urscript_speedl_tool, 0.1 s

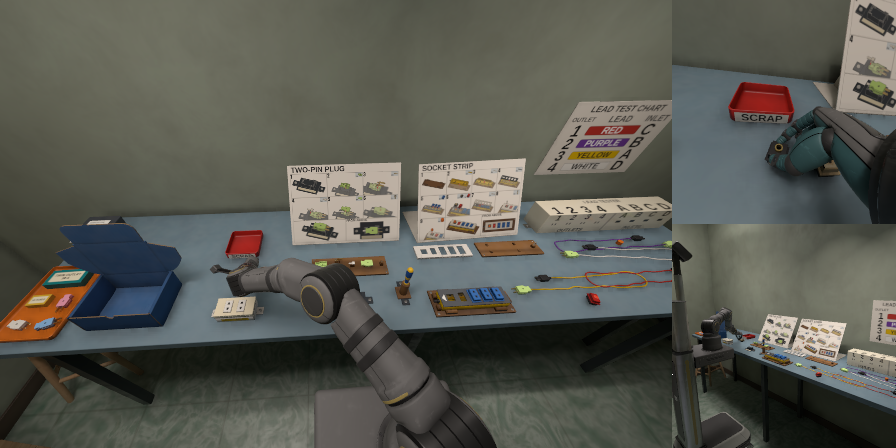R -314 698 520, -53 82 23, 38 -1 92, 6, tips 12 27 104, 15 55 105, 5 37 55. Base. Camera 724, 0 68 73, 100 0 0

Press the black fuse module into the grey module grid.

speedl(in_tool([0.029, 0.001, -0.041, 0.00, 0.00, 0.00]), a=5)
rq_move(255)
set_thumb([0.000, 0.000, 0.000])
set_index([0.000, 0.000, 0.000])
set_middle([0.000, 0.000, 0.000])
set_base([0.000, 0.000, 0.00])
